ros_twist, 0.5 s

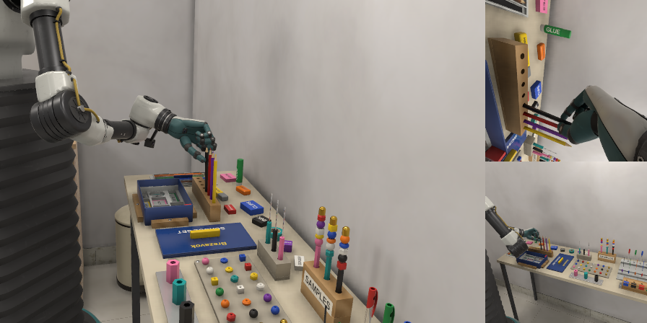R 205 -525 141, -46 -76 -46, 86 -52 1, 0, tips 15 35 124, 16 55 126, 6 43 74, -10 41 66, -22 39 59. Base. Camera -801 -1120 494, 86 42 -29, 45 -89 5

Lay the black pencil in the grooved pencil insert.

twist: {linear: {x: 0.004, y: 0.001, z: 0.043}, angular: {x: 0.01, y: 0.00, z: 0.00}}
gripper: {position: 0.000}
thumb: {thumb_x: 0.002, thumb_y: 0.013, thumb_z: -0.005}
index: {index_x: 0.003, index_y: -0.013, index_z: -0.005}
middle: {middle_x: 0.000, middle_y: 0.000, middle_z: -0.008}
ring: {ring_x: 0.000, ring_y: 0.000, ring_z: -0.010}
little: {little_x: 0.002, little_y: 0.000, little_z: -0.007}
cmd_vel: {linear: {x: 0.000, y: 0.000}, angular: {z: 0.000}}
